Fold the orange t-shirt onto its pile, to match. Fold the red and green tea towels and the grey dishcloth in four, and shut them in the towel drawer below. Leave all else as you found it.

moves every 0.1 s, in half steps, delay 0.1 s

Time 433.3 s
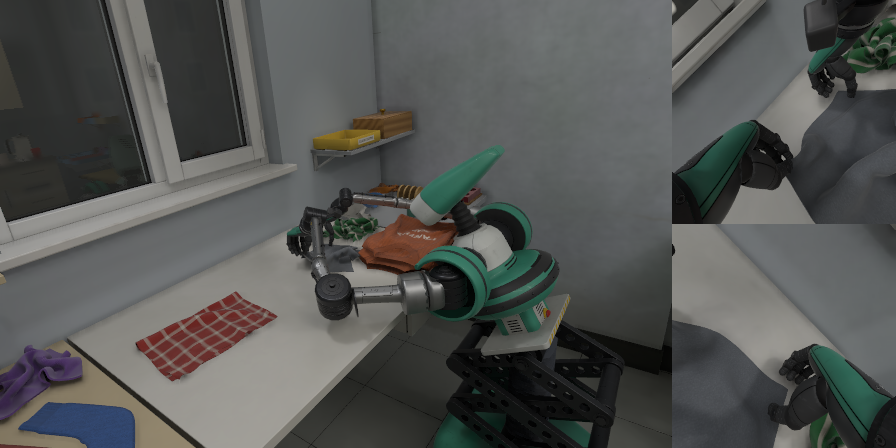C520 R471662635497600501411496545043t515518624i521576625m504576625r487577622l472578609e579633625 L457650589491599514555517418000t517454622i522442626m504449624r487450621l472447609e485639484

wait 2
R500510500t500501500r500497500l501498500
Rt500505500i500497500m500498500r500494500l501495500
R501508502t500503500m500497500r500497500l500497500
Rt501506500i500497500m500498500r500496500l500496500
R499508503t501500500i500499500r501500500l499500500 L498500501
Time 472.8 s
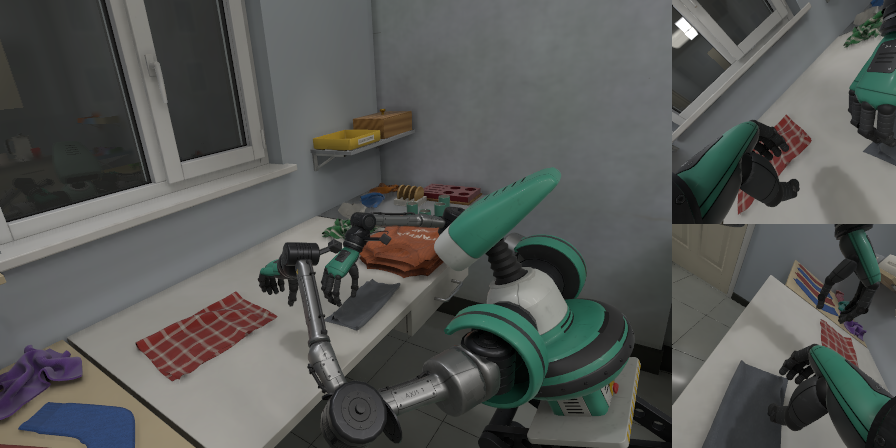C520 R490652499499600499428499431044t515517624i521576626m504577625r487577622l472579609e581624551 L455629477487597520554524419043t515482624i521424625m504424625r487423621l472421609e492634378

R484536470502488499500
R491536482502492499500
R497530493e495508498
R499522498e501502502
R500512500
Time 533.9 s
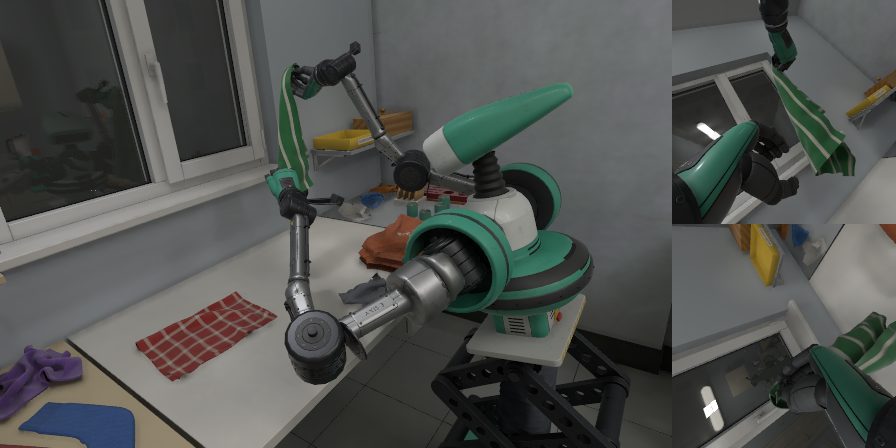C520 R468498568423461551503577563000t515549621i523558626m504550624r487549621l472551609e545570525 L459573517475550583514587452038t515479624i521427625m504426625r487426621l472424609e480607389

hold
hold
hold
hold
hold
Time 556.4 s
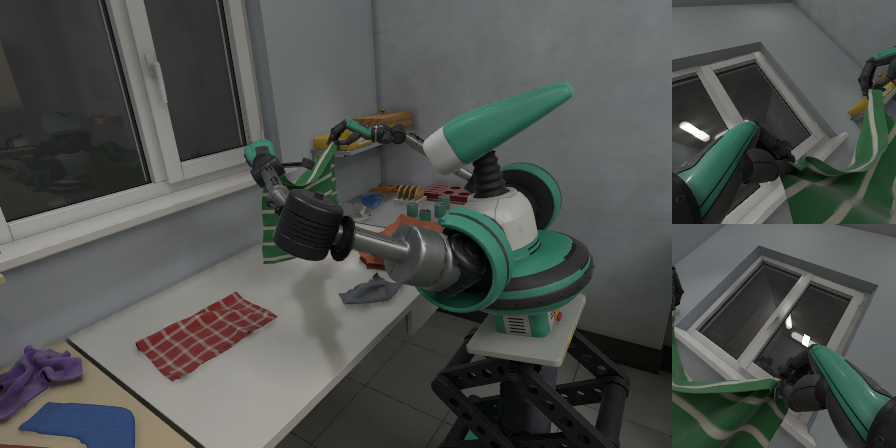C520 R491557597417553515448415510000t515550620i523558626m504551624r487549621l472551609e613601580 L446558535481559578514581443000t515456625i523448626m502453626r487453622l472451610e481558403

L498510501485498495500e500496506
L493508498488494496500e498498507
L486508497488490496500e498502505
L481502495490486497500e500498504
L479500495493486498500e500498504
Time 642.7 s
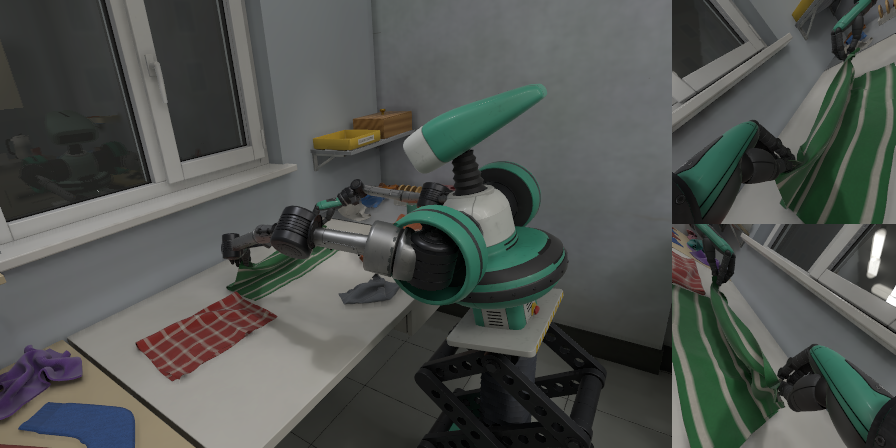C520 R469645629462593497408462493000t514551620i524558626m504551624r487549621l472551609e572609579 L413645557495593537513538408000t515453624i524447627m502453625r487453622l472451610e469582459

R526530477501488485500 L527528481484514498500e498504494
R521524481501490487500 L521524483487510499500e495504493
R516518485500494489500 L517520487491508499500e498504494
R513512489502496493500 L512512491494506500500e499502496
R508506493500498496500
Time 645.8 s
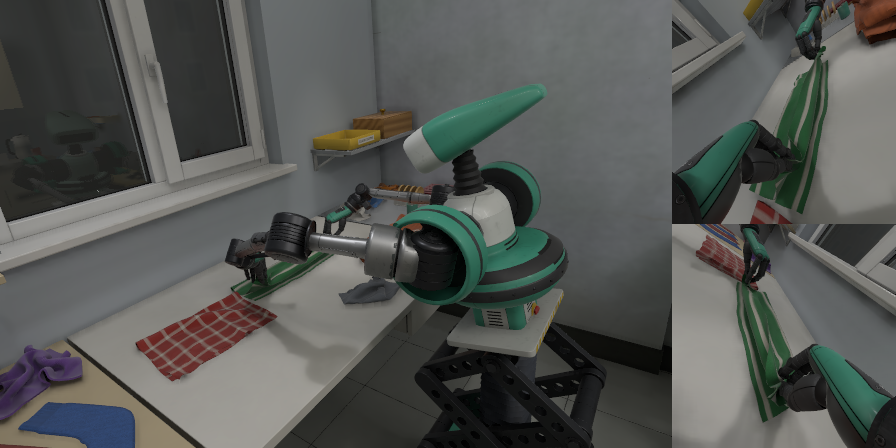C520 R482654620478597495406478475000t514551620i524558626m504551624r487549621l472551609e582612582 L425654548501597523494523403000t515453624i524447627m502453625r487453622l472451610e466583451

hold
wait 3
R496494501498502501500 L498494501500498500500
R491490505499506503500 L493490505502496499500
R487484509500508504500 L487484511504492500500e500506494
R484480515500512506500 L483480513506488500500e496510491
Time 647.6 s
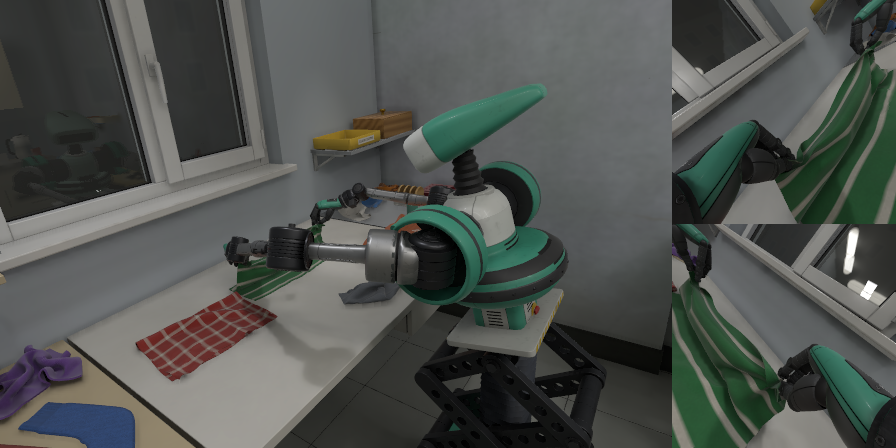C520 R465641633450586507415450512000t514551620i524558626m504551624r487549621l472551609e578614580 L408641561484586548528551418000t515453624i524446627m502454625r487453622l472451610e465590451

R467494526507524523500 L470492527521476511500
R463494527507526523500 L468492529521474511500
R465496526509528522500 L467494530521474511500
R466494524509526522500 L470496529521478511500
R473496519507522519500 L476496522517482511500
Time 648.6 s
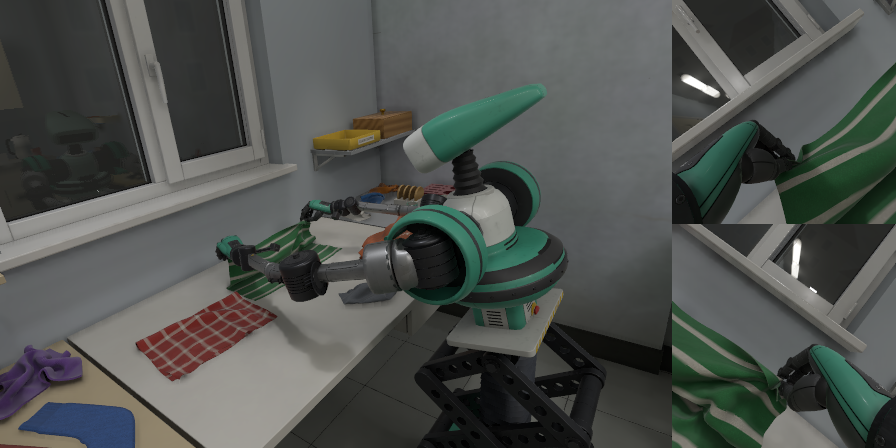C520 R455640641438574524431433527000t514551620i524558626m504551624r487549621l472551609e571617576 L399640569465574557538567436000t515453624i524446627m502454625r487453622l472451610e469606456

R520506484494476483500 L517508483483522489500
R518508486494478483500 L515508483484522491500
R520508486495478482500 L514508482482522492500
R522508485497478482500 L519508482482522492500
R523510482497476482500 L523510481483522494500
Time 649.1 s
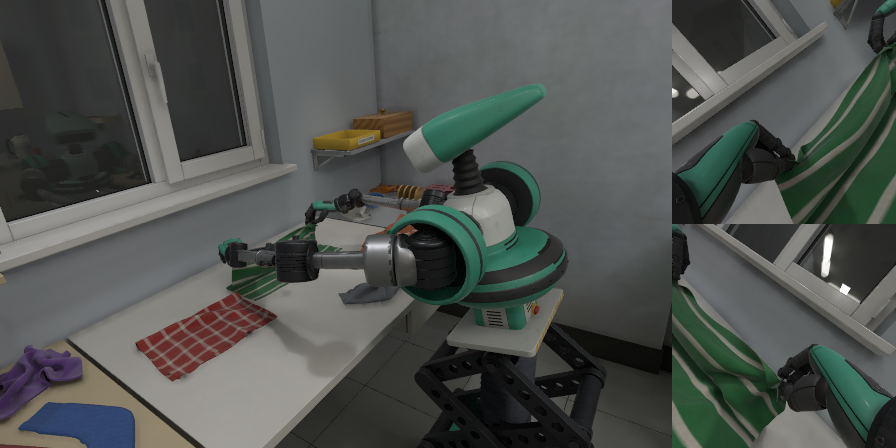C520 R461643636447584509417446514000t514551620i524558626m504551624r487549621l472551609e571614577 L404643564482584551529554421000t515453624i524447627m502454625r487453622l472451610e467596456

R525516482497476482500 L524514480483524494500
R524518480497478482500 L524520480481522495500
R524520480499480481500 L525522482481522496500
R524522480499478481500 L525522482481520496500
R524526480499478481500 L524526480480518497500
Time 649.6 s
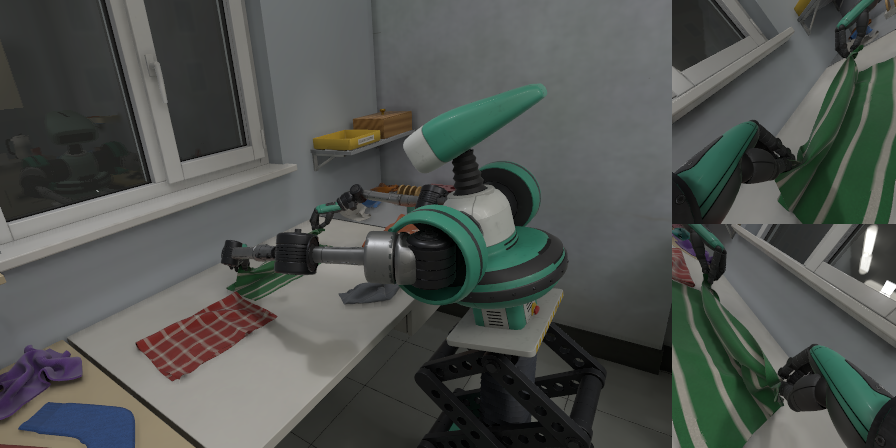C520 R468649631460592499408460497000t514551620i524558626m504551624r487549621l472551609e569610577 L411649559494592539514539409000t515452624i524446627m502454625r487453622l472451610e468594457

R522530479499482481500 L523530482480516499500
R521532481502486482500 L521532483484514498500
R518532485502488484500 L520532486487510499500
R513528489502492489500 L515528490489508500500
R510520492502496493500 L510520492491506499500
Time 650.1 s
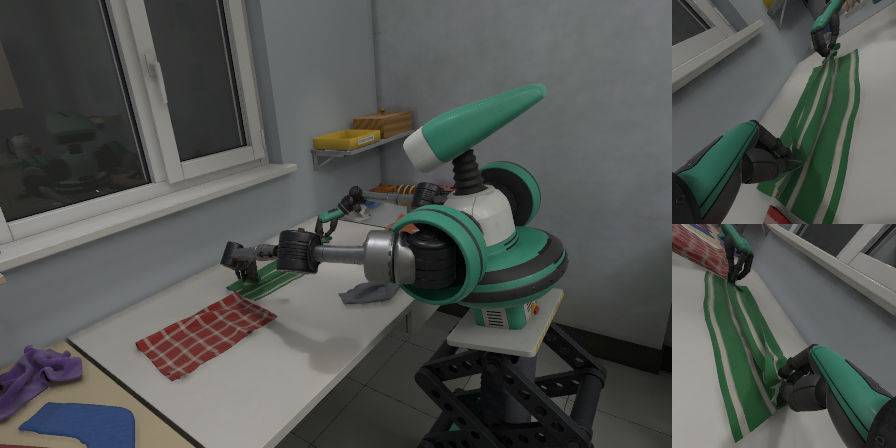C520 R473657627474596496405474485000t514551620i524558626m504551624r487549621l472551609e565608575 L416657555499596527504527404000t515452624i524446627m502454625r487453622l472451610e469595459

R509516495500496496500 L507516495
R506508498
L502502499
hold
hold
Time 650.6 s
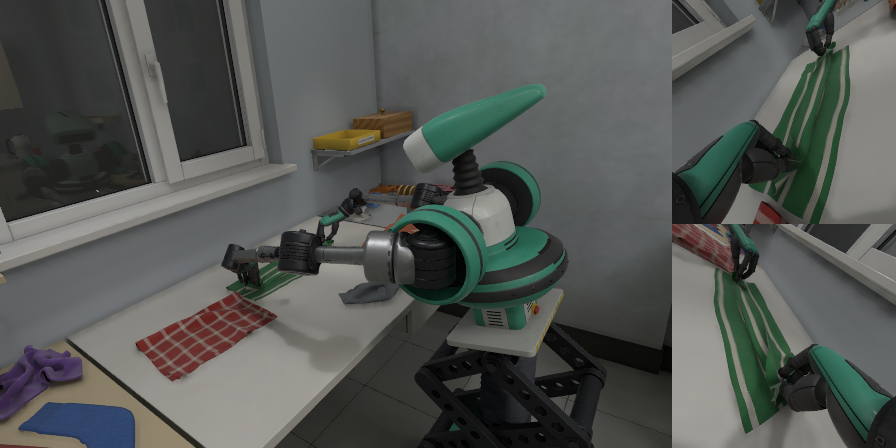C520 R474659626476597496404475483000t514551620i524558626m504551624r487549621l472551609e565608575 L417659554499597524503525403000t515452624i524446627m502454625r487453622l472451610e469596460

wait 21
Rt504513493i496484493m501497498r500501500l500501500 Lt503475488i495519492m502506496r500499500l500499500
Rt502500499i497493496m500503500r500507501l500506500 Lt501492496i497507497m501498499r500492500l500496500
Rt501484504i498503499m500510501r500510500l500513500 Lt500512500i497493500m500487500r500487500l500486500
Rt501478504i499506499m500510501r500514501l500512500 Lt500517500i497490499m501485500r500486500l500485500
Rt501475505i499506500m500511502r500510500l500507500 Lt500520501i497490498m501486500r501490500l500488500
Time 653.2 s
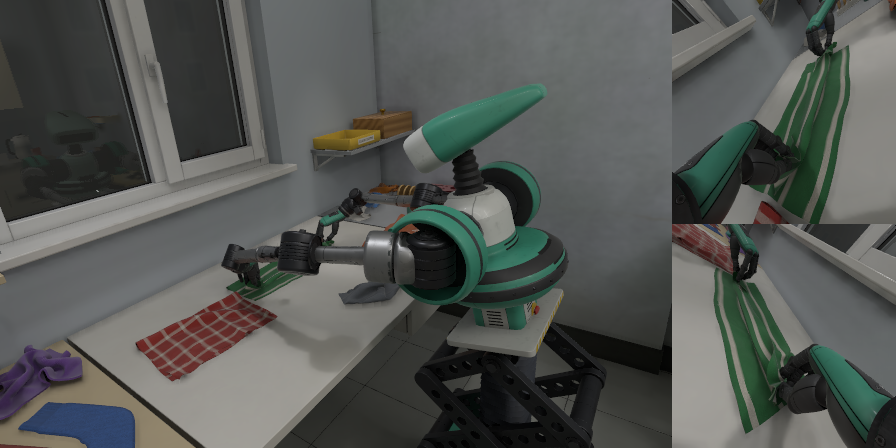C520 R474659626476597496404476484005t515540623i521561625m504559624r487559622l472562609e565608575 L417659554499597524503524403002t516459624i522441626m503443625r487441621l472439610e469596460

Rt500487502i500504500l500505500 Lt499514500m502490500r500494500l501494499
Rt500497500 Lt499505500i499498499m501496500r500497500
Rt500501500 Li500501500l500499500
R502500499500502500500t500502500 L503500497t500498500i500499500r500501500l500501500
R507500495499504498500 L508500493500502500500t501494499i500501500r500504500l500504500
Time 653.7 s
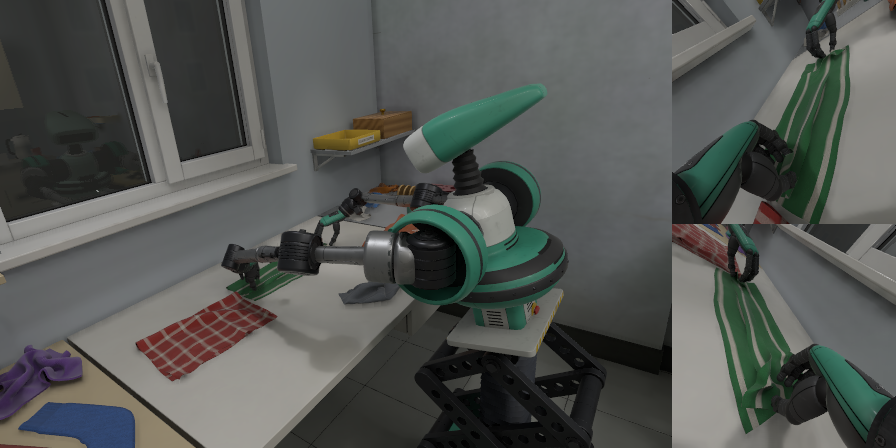C520 R474659626476597496404475484021t515529624i521564625m504564625r487565622l472567609e566609575 L417659554500597524503524403021t515471624i521435625m504435625r487435621l472434609e469595460

R515502490499508498500m500501500r500501500l500501500e566530528 L513500489t501490498i500502499m500502499
R521502483499512498500 L519500482500504500500t500502500i500501500m500500501r500498500l500498500
R528504478499516498500t500499500i500501500m500501500 L524500478i500499501m500499501r500496500l500496500
R531500475499518498500 L526500473500504500500t500507502l500496500
R535500474501518497500m500501500r500501500l500501500 L529500470500506500500t500504501i500499500m500499500r500498500l500498500
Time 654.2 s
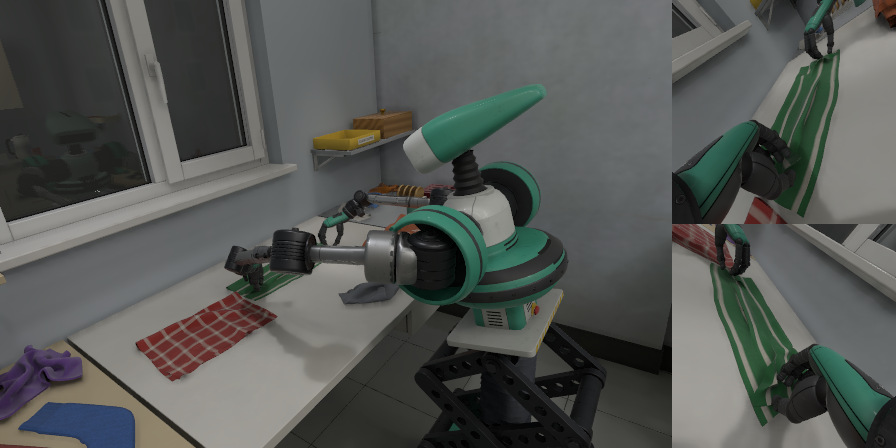C520 R479660622478597499403478495021t515529624i521565625m504565625r487566622l472568609e585615582 L422660549500597524500524403021t515471624i521435626m504435626r487435622l473433609e465591451

R537498475501518497500t500499500 L531498469500506500500
R537496475499516498500t500499500i500501500m500501500 L531498469499504498500i500499500r500499500l500499500
R536498476497516499500 L530498471499504498500
R529496476497516499500t500498500i500502500m500502500r500502500l500502500 L527496475500504500500t500502500i500498500m500498500r500498500l500498500
R521488477500516500500m500501500 L523490481502502499500
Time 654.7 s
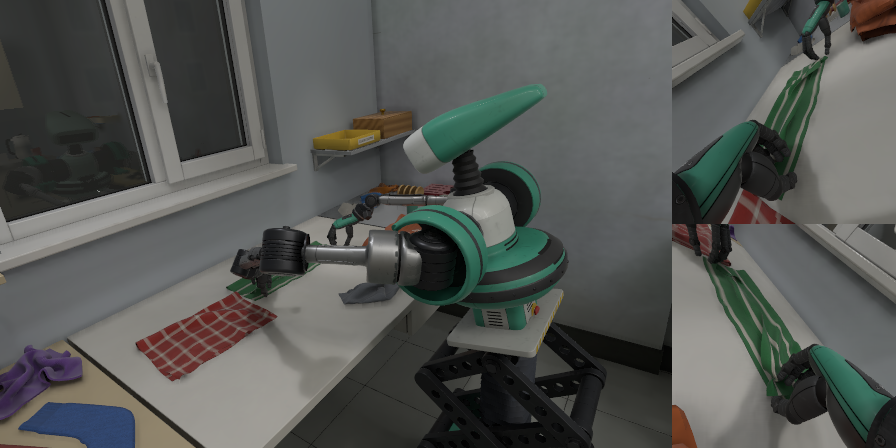C520 R489659616479598502403479511024t515527624i521567625m504567625r487567622l472569609e601615585 L429659542501597524496524403024t515473624i521434625m504434626r487433622l473431609e463585440

R517476478501516502500t500498500i500502500m500502500r500502500l500502500 L520480484504502499500t500502500i500498500m500498500r500498500l500498500
R514464480500516504500 L518470486506500500500
R512458482500514504500t500498500i500502500m500502500r500502500l501502500 L515464490508500499500t500502500i500498500m500498500r500498500l500498500
R509458486501512504500 L514464492510500498500
R508460486501512504500t500498500i500502500m500502500r500502500l500502500e517480504 L511464496510500498500t500502500i500498500m500498500r500498500l500498500
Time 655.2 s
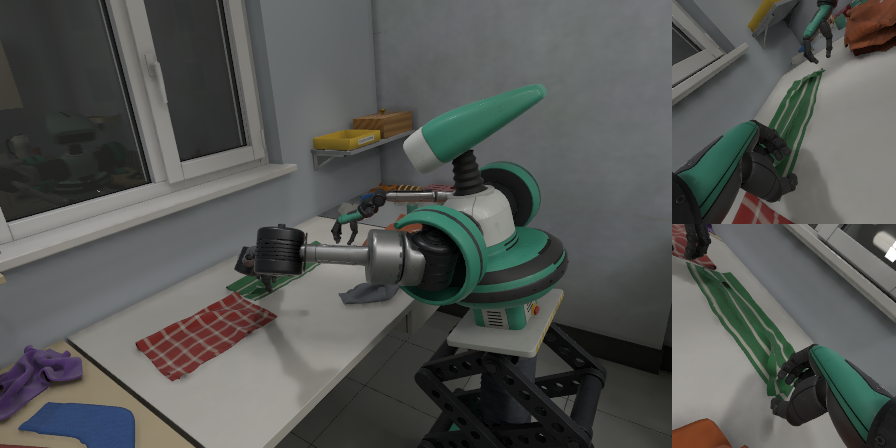C520 R492651612477597506406476523030t515525624i521569625m504569625r487570622l473572609e609611586 L434652539501595530496530405030t515475624i521431625m504431626r487430622l473429609e463582432

R503460486501510502500 L509466496508500499500
R503460486501510502500t500498500m500502500r501502500l500502500 L506464498508500499500t500502500i500498500m500498500r500498500l500498500
R501462485501508502500i500501500 L506464500508500499500
R497464486501508502500t501498500i500501500l500502500 L506466500508500499500t500502500l500498500
R496466489501506502500m500501500 L506470500506500500500i500499500r500499500
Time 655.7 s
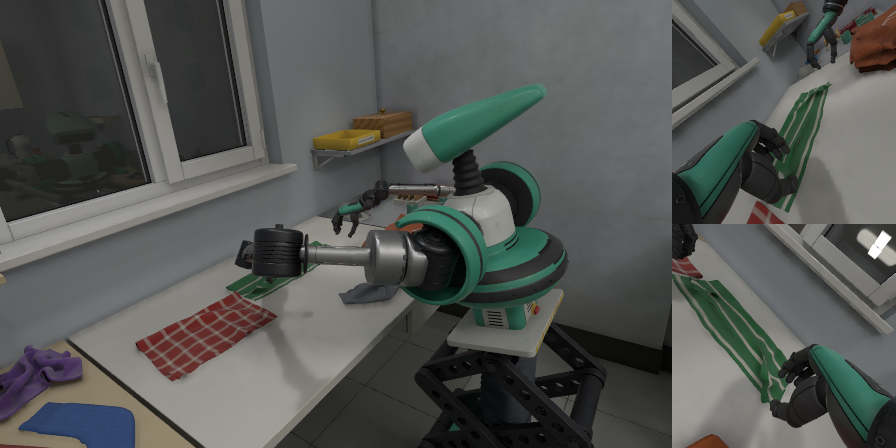C520 R492641608475596509409473531034t515522624i521571625m504571625r488572622l473574609e611608587 L436643539502593537496537407034t515477624i521429625m504429626r487428622l472426609e463579426

R496470491501504502500i500501500r500501500 L502474499506500500500m500499500
R497478493 L502480499
R499488496500502500500 L502488499
R499494498 L500496500502500499500
L500500500
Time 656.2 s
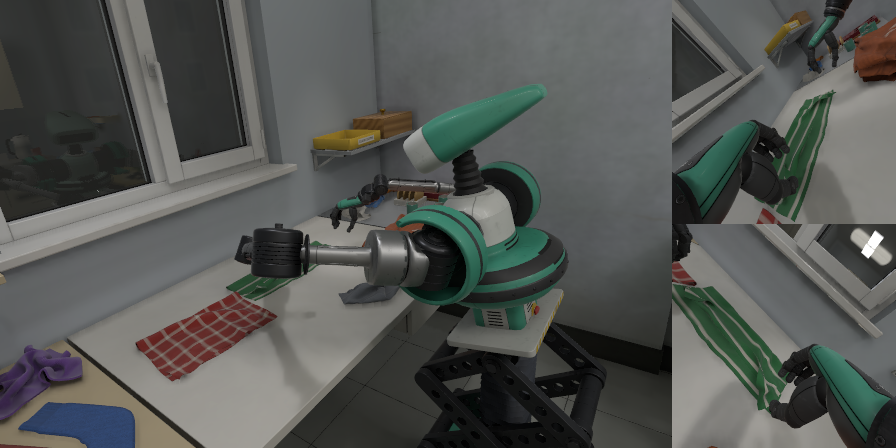C520 R492636607474596510410473533035t515522624i521572625m504572626r488573622l472575609e611607587 L436639539502592540496540409036t515478624i521428625m504428626r487427622l472426609e463579425

hold
hold
L501496502501500502500
R500500500 L499490513506498504500
L494476534514494508500
L487462556523488510500e497514520
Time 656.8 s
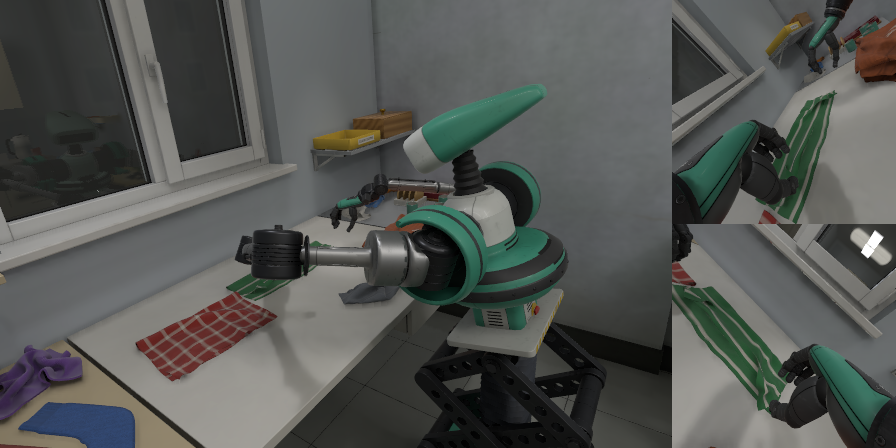C520 R492636607474596510410473533035t515522624i521572625m504572626r488573622l472575609e611607587 L436638541500590543497543410036t515478624i521428625m504428626r487427622l472426609e463580425

L479446573531482514500e497522525
L470438578534472515500e496530529
L458438574531462514500
L449444562526454511500e498546535
L444462543517448504500e500556534
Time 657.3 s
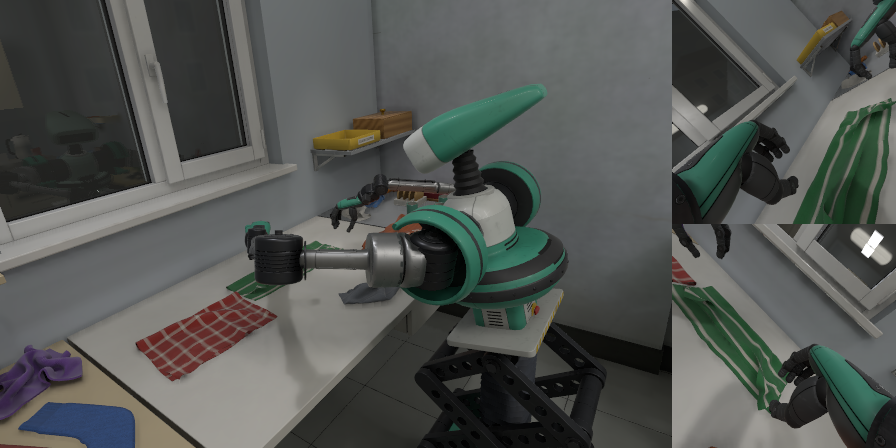C520 R492636607474596510410473533035t515522624i521572625m504572626r488573622l472575609e611607587 L427623560478576562510565424036t515478624i521428625m504428626r487427622l472425609e462587433

L445492519500444496500e502562533
L453520501486446486500e507562534
L469552482474454478500e510564531
L490570469467464470500e512560525
L512582463462476463500e513556523
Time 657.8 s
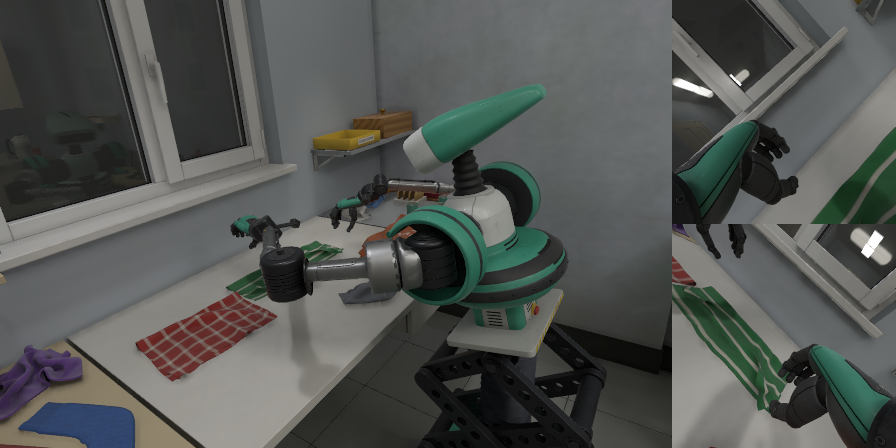C520 R492636607474596510410473533035t515522624i521572625m504572625r488573622l472575609e611607587 L415627561463583541548555431036t515478624i521428625m504428626r487427622l472425609e464602441

L527578464462488463500e514548518
L535566467467498465500e512538515
L534550472474502471500e510528509
L529534480483504479500e507520506
L517516489491502488500e504510505
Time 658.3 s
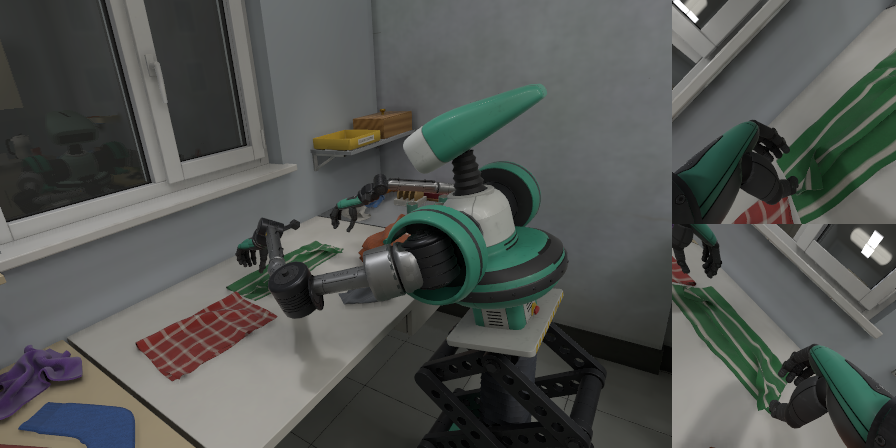C520 R492636607474596510410473533035t515522624i521572625m504572626r488573622l472575609e611607587 L423645551488598513563518425036t515478624i521428625m504428626r487427622l472425609e467611445

hold
hold
L500500500
hold
R500498500 L500498500
R500496500e501504502 L500496500e496504500
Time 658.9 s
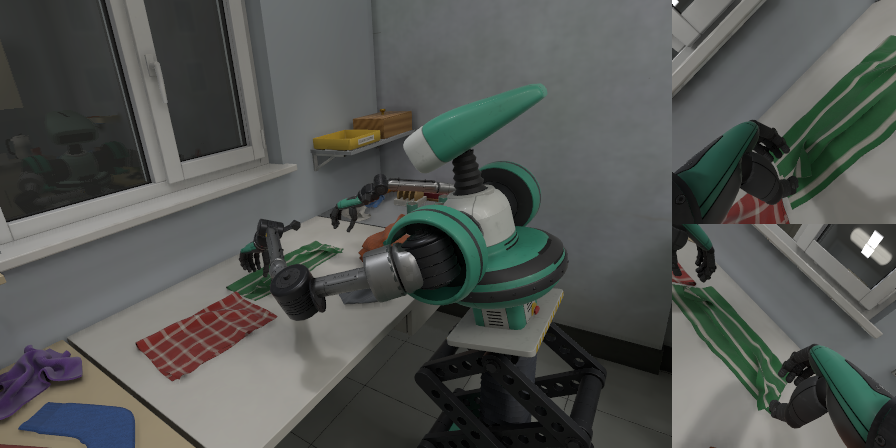C520 R492636607474596510410473533035t515522624i521572625m504572626r488573622l472575609e611607587 L424646551491599511563514424036t515478624i521428625m504428626r487427622l472425609e467611445

Re500510504 Le493510498
R500498500e498518507 L500498500e489520500
R500494500e499524509 Le485524499
Re498530511 Le483528500
Re496534512 L500494500e481532501
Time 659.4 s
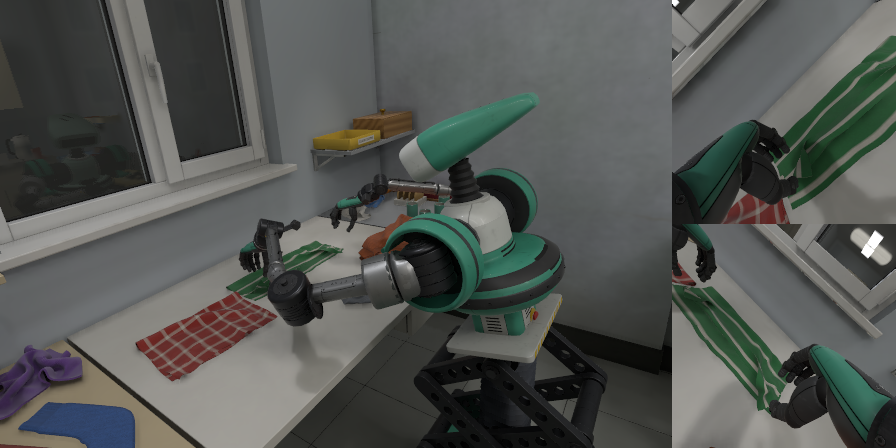C520 R492636607474596510410473533035t515522624i521572625m504572625r488573622l472575609e610612589 L424646550491599511563514424036t515478624i521428625m504428626r487427622l472425609e464617445

Re492536514 Le480534503
Re491540514 Le481536505
Re491540514 L500498500e481536505
R500496500e490536512 Le481534507
R499500498e490534512 Le484532508
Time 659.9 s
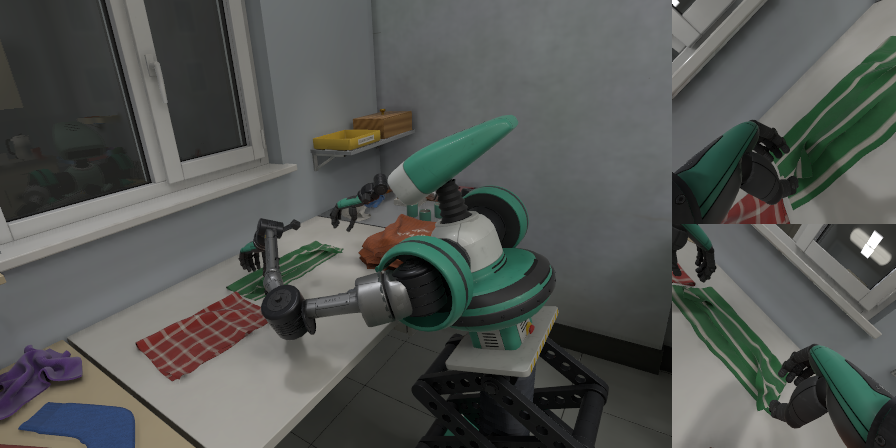C520 R492636607474596510410473533035t515522624i521572625m504572625r488573622l472575609e608622592 L424646550491599511563514424036t515478624i521428625m504428626r487427622l472425609e459626446

Re489530511 L500496500e486528508
R500500500e490526508 L500500500e488522507
R500500500e494518507 L500502500e491516505
Re497510503 Le495508504
hold
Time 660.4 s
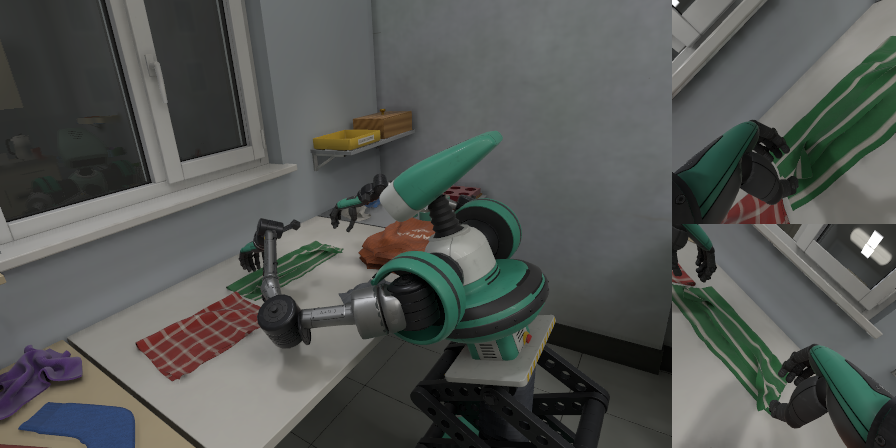C520 R492636607474596510410472533035t515522624i521572625m504572625r488573622l472575609e606628594 L424646551491599511563514424036t515478624i521428625m504428626r487427622l472425609e456631447

hold
hold
hold
hold
Re504492500
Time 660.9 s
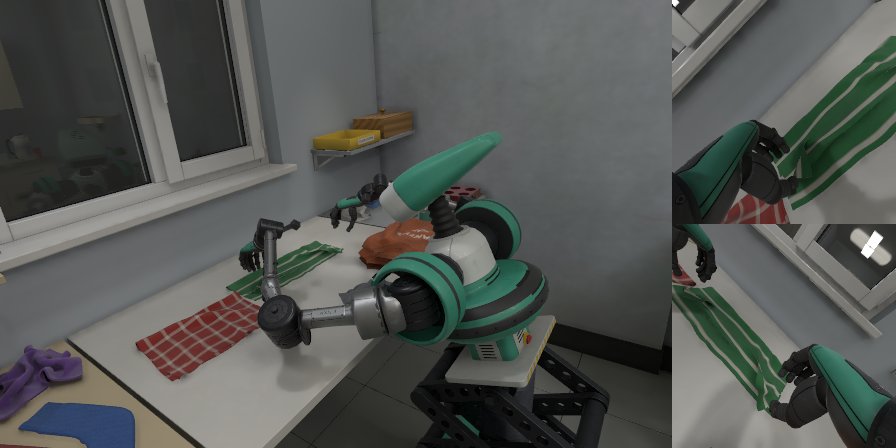C520 R492636607474596510410473533035t515522624i521572625m504572625r488573622l472575609e606628594 L424646551491599511563514424036t515478624i521428625m504428626r487427622l472425609e456631447

Re509476501
Re513464501
Re515462501
Re513464499
Re515464499
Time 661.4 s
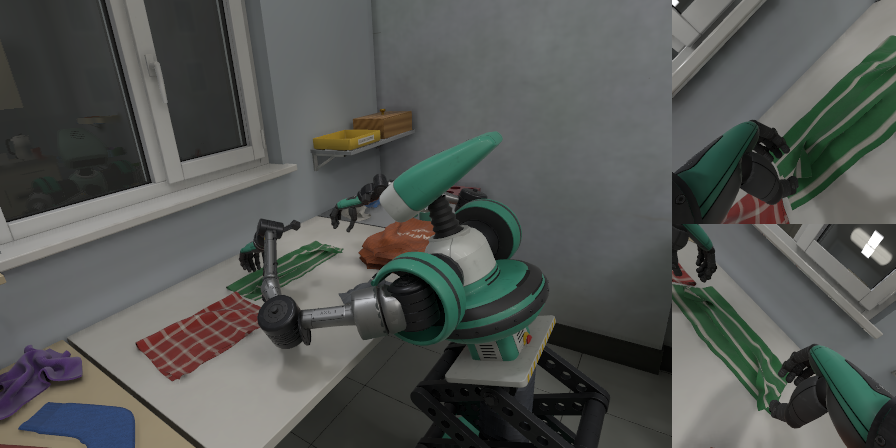C520 R492636607475596510410473533035t515522624i521572625m504572625r488573622l472575609e608620594 L424646551491599511563514424036t515478624i521428625m504428626r487427622l472425609e456631447

Re510466498
Re506470498
R500500500498500501500e509468496
Re505464496
hold
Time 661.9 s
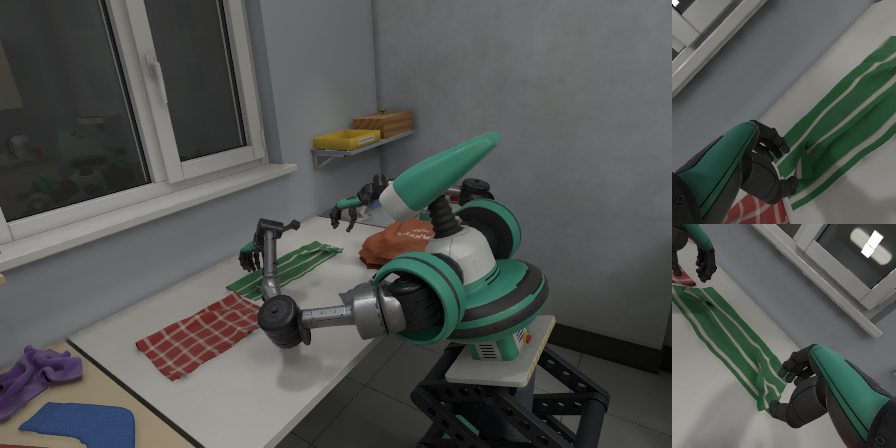C520 R492636607474596509410473533035t515522624i521572625m504572625r488573622l472575609e611611594 L424646550491599511563514424036t515478624i521428625m504428626r487427622l472425609e456631447

Re506486498
hold
hold
hold
hold
R499504503499500498500i500499500m500499500r500499500l500499500 L498500501t500501500i500499500r500499500l500499500
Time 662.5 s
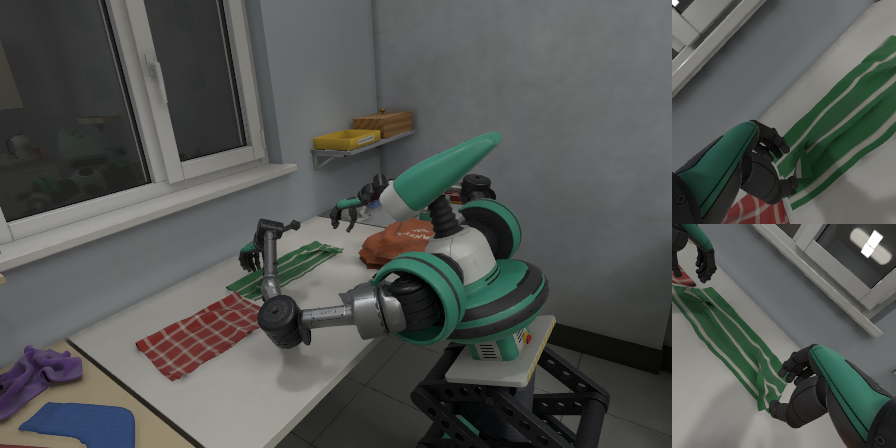C520 R492636607474596509410473533035t515522624i521572625m504572625r488573622l472575609e611609593 L424646551491599511563514424036t515478624i521428625m504428626r487427622l472425609e456631447

R497510508499502496500t500502500i500498500m500497500r500497500l500498500 L496502501497498499500m500499500
R494520511498502494500t500503500i500499500m500499500l500497500 L494508502497498497500l500499500
R493526516497500493500t500510498i500496499m500498499r500495500l500496500 L493512503494498496500t500502500i500498500m500498499r500498500l500498500
R492532518496500491500t500504500i500496500m500497500 L491514504494496496500
R490536519496500489500t500504499i500498500m500498499r500495500l500495500 L491514504494496496500t500502500i500498500m500498500r500498500l500498500
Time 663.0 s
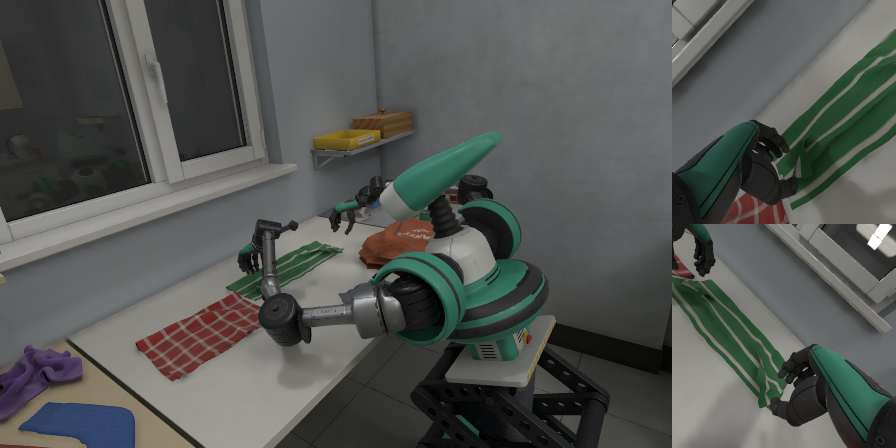C520 R490642610480598507409478534025t515529623i521568625m504569625r488568622l472570609e607610594 L423648551494600507565509425039t514480624i521426625m504426625r487425622l472423609e457631450

R490540519496500489500t501510497i499495499m500496499 L490518502496498495500
R489540517498500488500t500501500i500498500m500496500r500496500l500496500 L493520503496498495500t501502500i500499500l500499500
R491540516498500488500t499500502i500497501l500497500 L494522502496498495500l500499500
R492538514496500489500t499497502m500497501r500496500l500496500 L494522502495500498500i500499500m500499500r500499500
R494538511496500491500t500501501i500496500m500496500 L496524501497500497500t500501500
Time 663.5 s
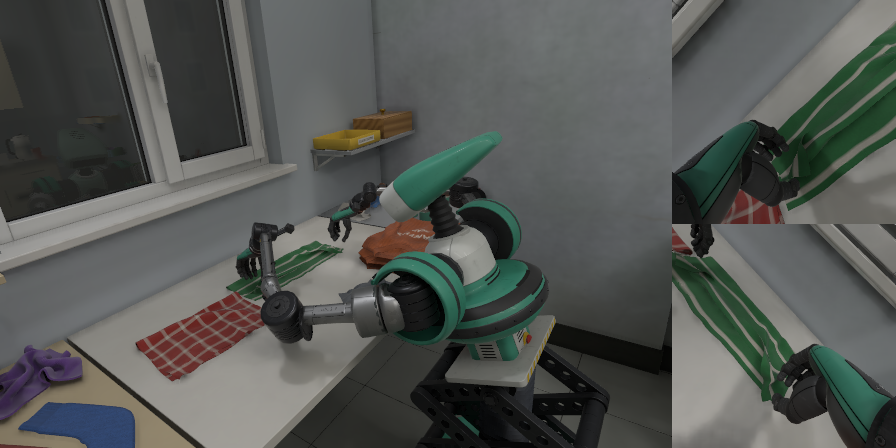C520 R488652614490599504407490535019t515531624i521565626m504564625r488563622l472565609e600611595 L421654552498600503566504425043t515482624i521424625m504425625r487424622l472422609e457631453

R495532508497500493500t500503499i500498499m500499500r500497500l500497500e481500501 L496522501497500499500
R496524506498500494500t501513497i500493498m500497499 L498516501
R498516505t500501500i500499500m501500500 L500510500
R501508502499500498500t501507498i500496499m500497499 L502506499499500498500
R500502500t499496501i500502501m500499500
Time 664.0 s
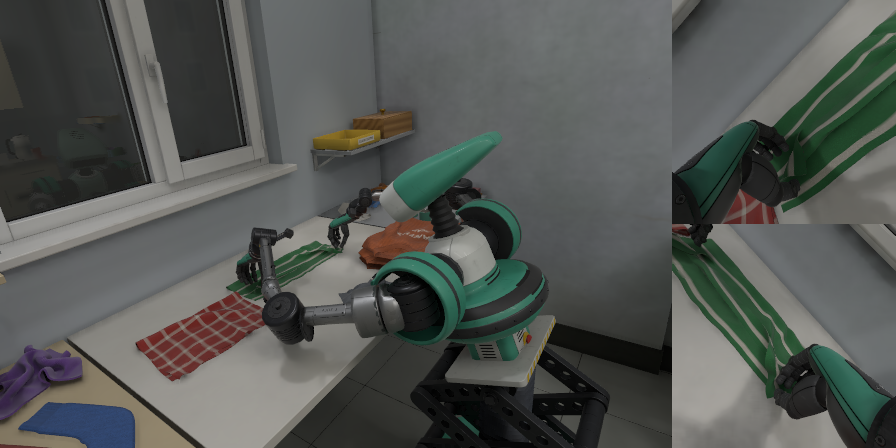C520 R487658616495600502406495535008t516537623i521559624m504561625r488560622l472562609e597612595 L420658552499600501566502425044t515483624i521424625m504424625r487423622l472422609e458633453

Rt500501500i499500500r500497500l500497500
Rt501509497i500496499m500498499
R502500499t500498501i500501501m500501501r500500499l501500500
Rt500503499i500498500m500499500r500498500l501499500
Rt499492503i500502501m500500501r500503500l500503500
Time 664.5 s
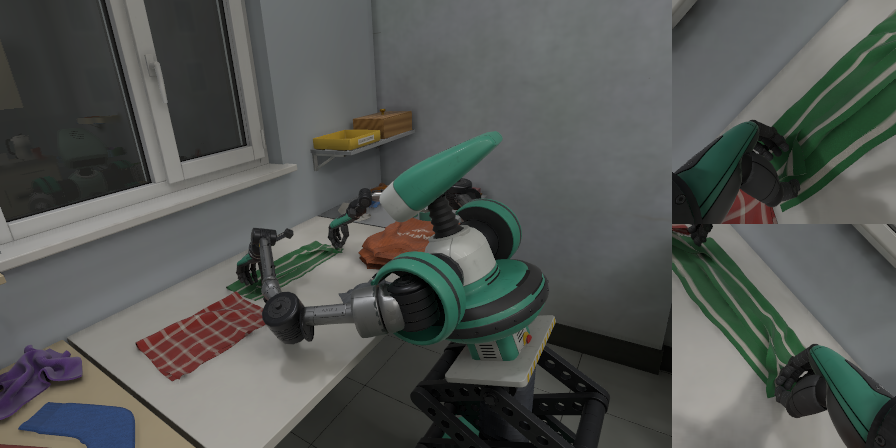C520 R487658616495600502406495535005t516539623i521559625m504560625r488558621l473560609e597612595 L420658552499600501566501425044t515483624i521424625m504424625r487423622l472422609e458633453

Rl500502500
hold
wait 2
R500500500
R500502500
R500504500
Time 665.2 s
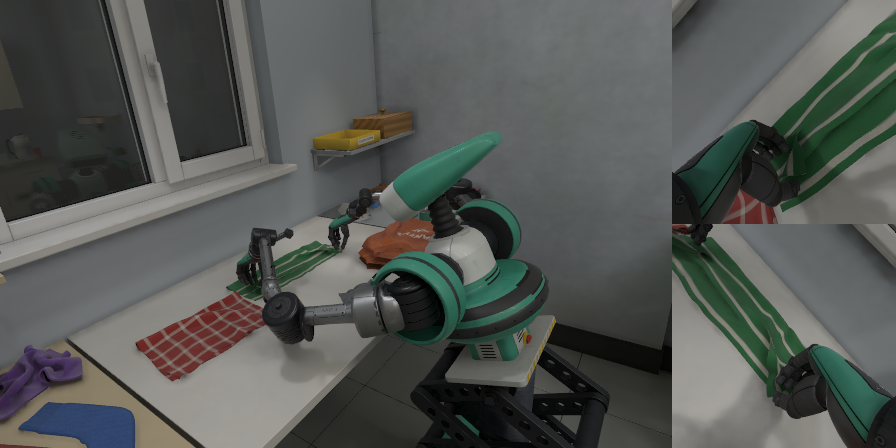C520 R487659616495600502406495535010t515534625i521559625m504559625r488560622l473562609e597612595 L420658552499600501566501425044t515483624i521424625m504424625r487423622l472422609e458633453

R500504500
R500504500
R499504498
R501504497
R502504499
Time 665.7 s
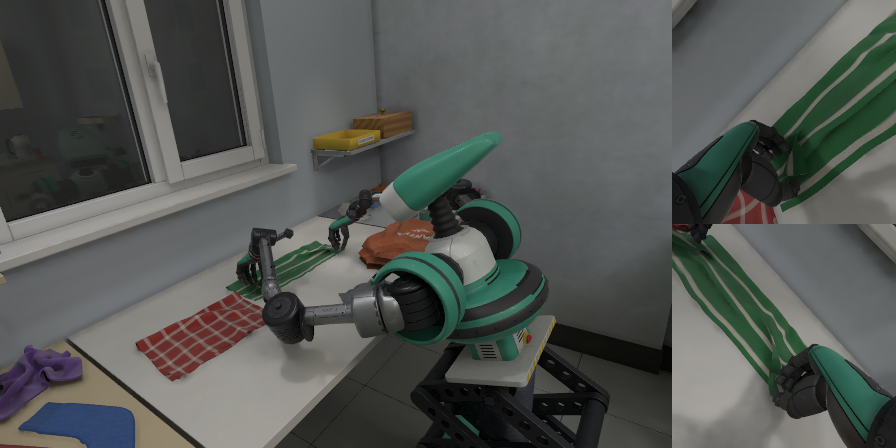C520 R487660616495600502406495535010t515534625i521559625m504559625r488560622l473562609e597612595 L420658552499600501566501425044t515483624i521424625m504424625r487423622l472422609e458633453

hold
R500504500
hold
R500504500
R500504500
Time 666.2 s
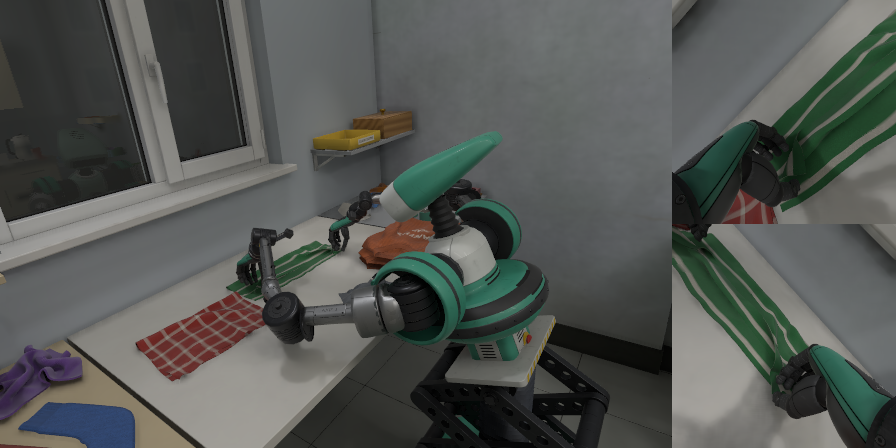C520 R487661616495600502406495535010t515534625i521559625m504559625r488560622l473562609e597613595 L420658552499600501566501425044t515483624i521424625m504424625r487423622l472422609e458633453

R500504500
R502504499
R502504499
R502506499
R500506500 L500500500
R500500500 L500500500
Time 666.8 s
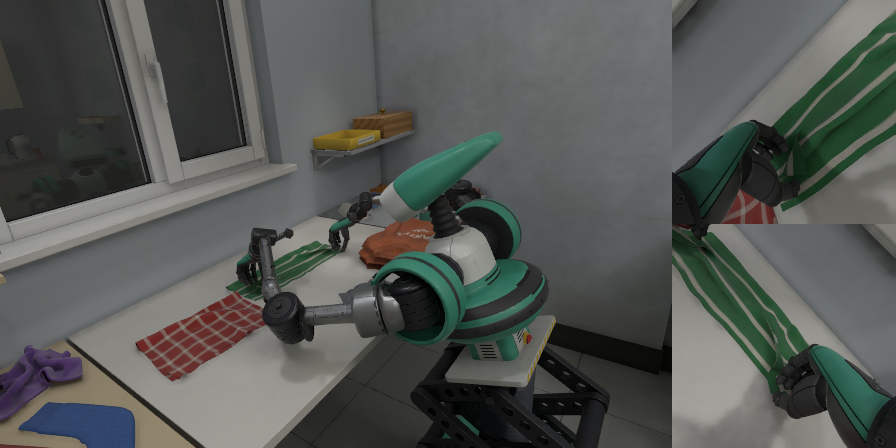C520 R487662616495600502406494535010t515534625i521559625m504559625r488560622l473562609e597613595 L420658552499600501566502425044t515483624i521424625m504424625r487423622l472422609e458633453

hold
hold
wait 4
L500500500
Ri501500501 L500502500
L500504500
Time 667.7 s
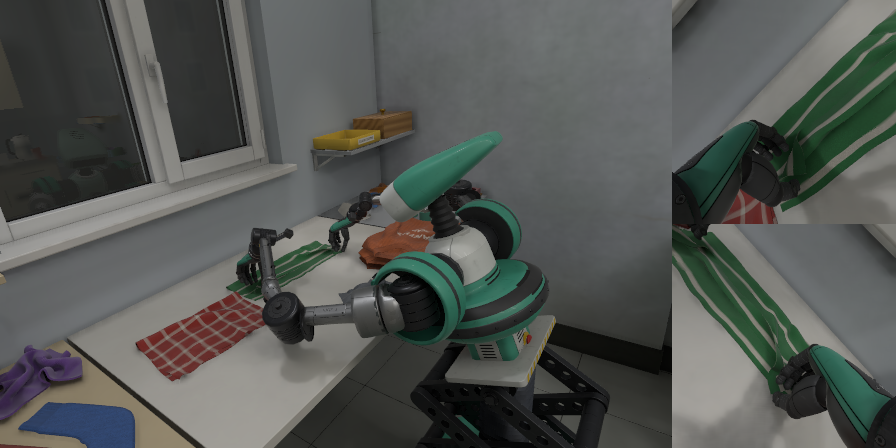C520 R487662616495600502406495535010t515534625i521559625m504559625r488560622l473562609e597613595 L420658552499600501566502425044t515483624i521424625m504424625r487423622l472422609e458633453

Rm500501501 L502504499
Ri500501500 L502504499
hold
L500502500
Rm500501500 L500502500
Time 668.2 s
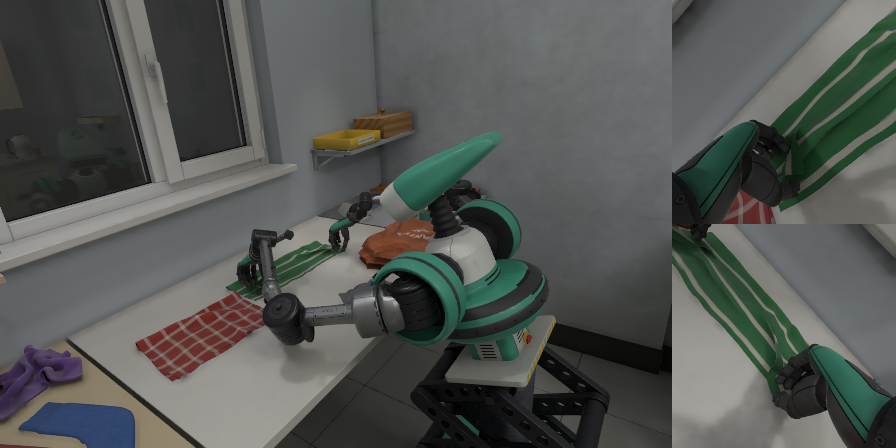C520 R487662616495600502406495535010t515534625i521559626m504559626r488560622l473562609e597613595 L420659552499600501566502425044t515483624i521424625m504424625r487423622l472422609e458633453

L500504500
Ri499501500 L500504500
L500504500
hold
L500502500
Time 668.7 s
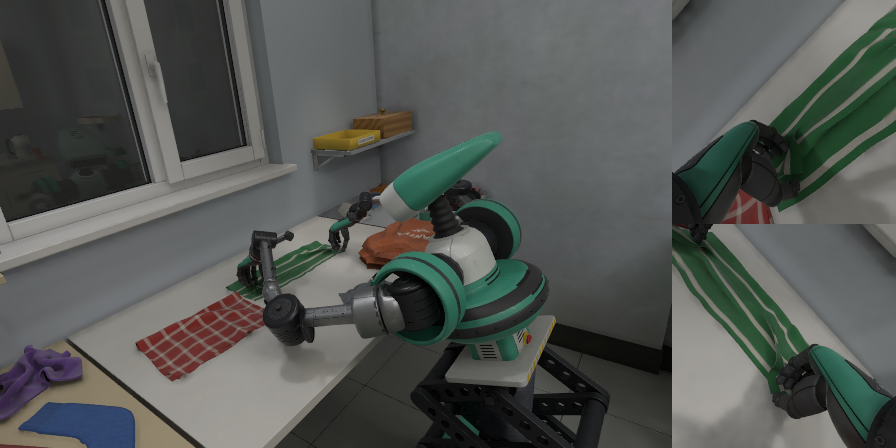C520 R487662616495600502406495535010t515534625i520559625m504560625r488560622l473562609e597613595 L420660552499600501566501425044t515483624i521424625m504424625r487423622l472422609e458634453

L500504500
L500504500
Ri501500500 L500504500
hold
L500504500
